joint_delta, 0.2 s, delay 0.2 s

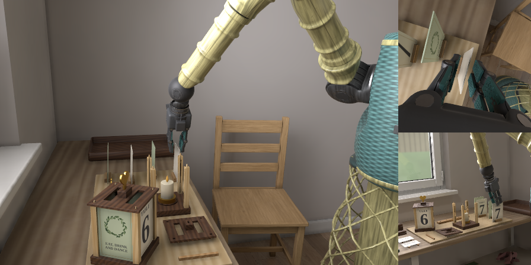R joints 130 3 -49 116 31 -27 59, 481 -669 900, -19 -28 -94, -82 57 0, 28. Torso joints 603. Base. Camera 1324 176 1275, -73 -63 -26, -66 75 3

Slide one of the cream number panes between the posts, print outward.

R489514513498505521495500 B500500500
